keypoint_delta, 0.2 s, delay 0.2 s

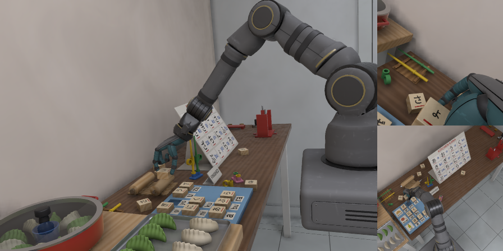R -103 291 889, -11 96 -25, -93 -1 38, 21, tips 13 17 105, 12 62 105, 5 38 53. Base. Camera 404, -2 18 98, 99 10 0

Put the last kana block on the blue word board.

R517545482490500504517501492t501513497i502488498m500500500 B500500500
